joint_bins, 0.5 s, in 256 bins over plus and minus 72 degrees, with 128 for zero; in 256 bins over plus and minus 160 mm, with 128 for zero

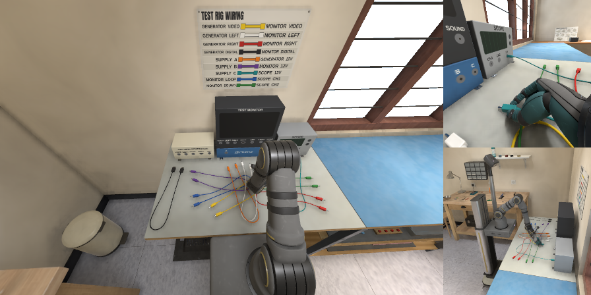R joints 1 44 -2 124 50 -48 50, 508 -121 11, 73 0 -69, 0 -100 0, 1, tips 12 29 104, 16 47 105, 6 37 59. Torso joints 563. Base. Head -3 45. Camera 21 154 718, 71 -4 -71, -5 -100 0

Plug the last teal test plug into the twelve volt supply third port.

129 110 123 125 143 144 105 0 128 121 130 127 134 130 128 128 126 128 128 128 128 128 128
